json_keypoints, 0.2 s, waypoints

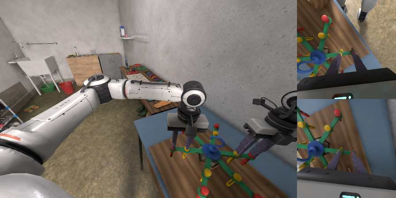R 525 -225 148, 1 3 -100, 34 -94 -3, 46. L 431 26 150, 3 -4 -100, -35 94 -4, 46. Base. Camera 145 40 552, 75 37 -55, 44 -90 0
{"right": {"points": [523.6, -228.7, 268.2, 513.4, -193.8, 149.3, 536.0, -255.4, 147.4]}, "left": {"points": [428.0, 30.4, 270.4, 419.7, 56.8, 149.0, 442.5, -4.9, 151.9]}, "base": [0.0, 0.0, 0.000]}

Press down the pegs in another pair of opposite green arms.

{"right": {"points": [524.0, -226.8, 271.3, 514.5, -195.2, 151.4, 535.0, -257.7, 151.3]}, "left": {"points": [430.1, 28.5, 271.5, 418.5, 58.2, 151.2, 442.5, -3.4, 151.8]}, "base": [-0.3, 0.0, 0.000]}
